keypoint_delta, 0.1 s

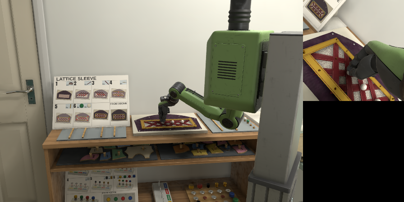R 64 498 1386, -3 100 5, -42 -6 91, 0, tips 15 45 124, 24 52 126, 6 50 124, -10 42 58. Base. Camera 548, 0 27 96, 100 0 0

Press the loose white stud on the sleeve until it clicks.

R501515505505500495505501495t501511497i498492497m500496498r500500500 B500500500
